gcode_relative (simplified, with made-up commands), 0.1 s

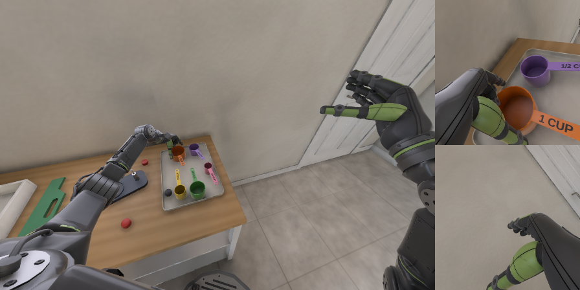R 456 -162 513, 58 81 -2, 77 -54 35, 96, tips 15 -12 123, 21 106 124, 4 106 125, -13 107 122, -28 104 102. L 628 384 58, -1 -21 -98, -100 8 -1, 69, tips 15 10 124, 15 -104 124, 6 -44 75, -10 -40 66, -21 -39 60. Base. Camera 105 20 637, 72 17 -67, 23 -97 0

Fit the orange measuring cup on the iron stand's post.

T2 G91 G1 X0.2 Y-0.3 Z-0.3
